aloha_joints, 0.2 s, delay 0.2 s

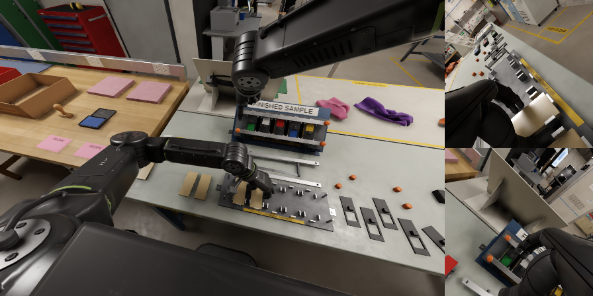R joints 139 3 -128 102 97 -51 93, 507 42 1136, 0 0 -100, 100 0 0, 53, tips 13 6 105, 20 71 106, 5 73 105, -8 34 56, -18 33 50. L joints 61 27 -87 116 64 -55 -2, 351 -60 906, -1 1 -100, -1 100 1, 44, tips 12 -10 104, 20 -67 106, 5 -67 106, -9 -36 47, -19 -35 43. Torso joints 764. Base. Camera 127 17 1427, 60 14 -79, 22 -97 0
[1.065, 0.477, -1.510, 2.024, 1.122, -0.968, -0.041, 0.55, 0.012, -0.010, 0.104, 0.020, -0.067, 0.106, 0.005, -0.067, 0.106, -0.009, -0.036, 0.047, -0.019, -0.035, 0.043, 2.435, 0.046, -2.235, 1.776, 1.686, -0.896, 1.615, 0.66, 0.013, 0.006, 0.105, 0.020, 0.071, 0.106, 0.005, 0.073, 0.105, -0.008, 0.034, 0.056, -0.018, 0.033, 0.050, 0.764, 0.000, 0.000, 0.000]

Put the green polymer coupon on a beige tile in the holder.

[1.113, 0.659, -1.451, 2.165, 1.241, -0.994, -0.091, 0.62, 0.013, -0.009, 0.104, 0.020, -0.071, 0.105, 0.005, -0.071, 0.105, -0.009, -0.034, 0.054, -0.017, -0.032, 0.049, 2.415, 0.051, -2.226, 1.779, 1.660, -0.880, 1.594, 0.58, 0.013, 0.008, 0.105, 0.020, 0.071, 0.106, 0.005, 0.070, 0.105, -0.008, 0.034, 0.056, -0.018, 0.033, 0.051, 0.764, 0.000, 0.000, 0.000]
